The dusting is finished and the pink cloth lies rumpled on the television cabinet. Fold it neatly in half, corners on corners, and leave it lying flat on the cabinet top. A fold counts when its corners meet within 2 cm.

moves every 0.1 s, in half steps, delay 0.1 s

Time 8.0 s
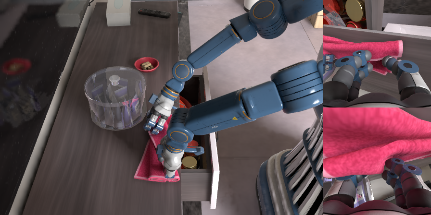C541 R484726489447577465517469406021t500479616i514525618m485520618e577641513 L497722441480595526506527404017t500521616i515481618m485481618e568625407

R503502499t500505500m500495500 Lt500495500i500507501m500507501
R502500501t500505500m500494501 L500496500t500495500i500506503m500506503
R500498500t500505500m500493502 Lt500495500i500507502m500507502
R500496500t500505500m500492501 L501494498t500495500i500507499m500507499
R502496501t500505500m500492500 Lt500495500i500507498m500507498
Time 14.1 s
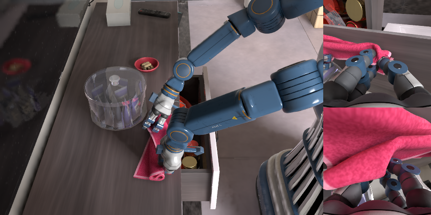C541 R484724489447578465517469406000t500495616i515520616m483511621e576639518 L497721441480595526506527404000t500510617i516488621m484493619e568625407

Lt500493497i499505498m501500500
Lt500492496i499506497m500501499
Lm500502499
R501494498 L502494501
R503486499 L504488499
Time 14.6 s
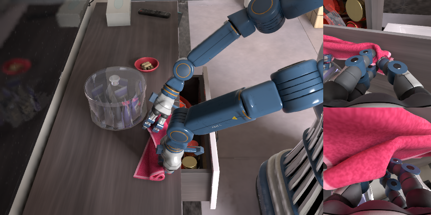C541 R484724489447578465517469406000t500495616i515520616m483511621e576639518 L497721441481595526506527404000t500508616i516488621m484493619e568625407

R504470499i500499500 L505474497e498474476
R506454500 L506460500
R509438497 L507442498
R511424493 L507428492
R508410484504498495500 L501418484498500506500
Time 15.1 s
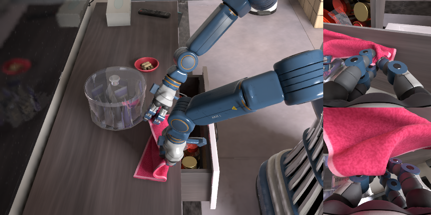C541 R485712488447577465517469406000t500495616i515520616m483511621e572624527 L499710440480595525506527404000t500508616i516488621m484493619e566615401

R503404473508492490500 L494414475496498511500
R497402465511490487500 L485412468497496516500
R496402461511490485500 L480414464496496518500
R491402457509488486500 L475416460494498517500
R484404454509488486500 L472418459494496517500
